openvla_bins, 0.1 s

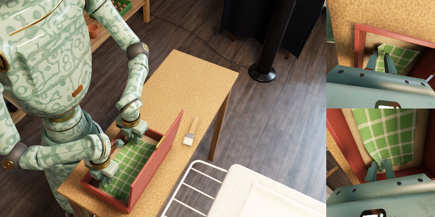R -206 251 1124, -1 64 77, 87 38 -31, 22. L -116 121 1231, 0 64 77, 88 37 -31, 22. Base. Camera 1067, 1 -63 -77

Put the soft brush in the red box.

128 124 123 126 130 126 50 128 124 123 128 128 128 50 128 128 128
